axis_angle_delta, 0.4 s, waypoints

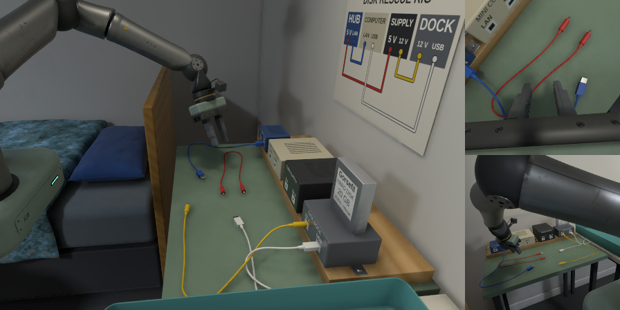R 538 312 93, 29 -33 -90, -75 -66 0, 32. Base. Camera 464 -546 455, 12 90 -43, 99 -13 1

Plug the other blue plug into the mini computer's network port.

position: -6.2 -3.1 -2.7; rotation: 0.00 0.02 -1.00 21.4
base: 0.0 0.0 0.0
